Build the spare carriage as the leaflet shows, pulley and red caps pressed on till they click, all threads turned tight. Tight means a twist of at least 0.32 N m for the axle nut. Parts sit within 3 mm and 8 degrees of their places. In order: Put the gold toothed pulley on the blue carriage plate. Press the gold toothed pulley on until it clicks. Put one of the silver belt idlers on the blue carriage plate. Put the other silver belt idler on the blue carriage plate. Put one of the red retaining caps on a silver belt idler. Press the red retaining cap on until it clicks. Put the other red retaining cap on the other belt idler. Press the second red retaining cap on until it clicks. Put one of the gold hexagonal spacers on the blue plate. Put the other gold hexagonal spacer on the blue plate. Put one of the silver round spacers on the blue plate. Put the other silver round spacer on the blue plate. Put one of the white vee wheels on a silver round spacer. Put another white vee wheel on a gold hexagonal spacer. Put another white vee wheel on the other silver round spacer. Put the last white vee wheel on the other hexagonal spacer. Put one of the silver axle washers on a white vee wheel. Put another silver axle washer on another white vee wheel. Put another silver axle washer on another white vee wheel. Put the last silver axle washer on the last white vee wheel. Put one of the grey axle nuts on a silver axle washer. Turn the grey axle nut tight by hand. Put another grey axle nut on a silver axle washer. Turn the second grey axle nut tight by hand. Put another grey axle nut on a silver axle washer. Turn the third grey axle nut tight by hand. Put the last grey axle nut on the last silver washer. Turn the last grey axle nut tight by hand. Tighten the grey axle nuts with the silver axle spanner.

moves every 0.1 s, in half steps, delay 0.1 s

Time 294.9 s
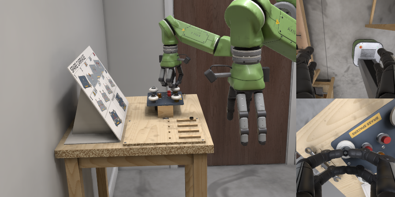C518 R520613635500600500444500417007t518489630i518512630m482506627r482494628e589568606 L550586450500600500501500600126t518574647i518426647m482426647r482574647e614550484

R519498508500618498500t501505497i500491495m500497499
R521498504500618498500r500503498
R520498500500620500500t500504498i500493496m500499500r500502499
R520498496500620500500
R519498492500620500500i500492496m500498499
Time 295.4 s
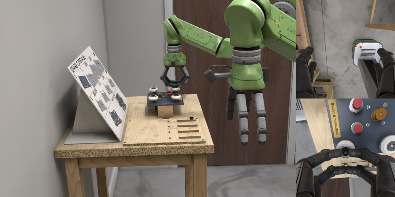C518 R524613636500600500403500522008t519488630i518512631m482506628r482494628e592571606 L550586450500600500501500600126t518574647i518426647m482426647r482574647e614550484

R517498490500618500500
R513498489500610500500
R507498491500570500500
R504500496500528500500
hold
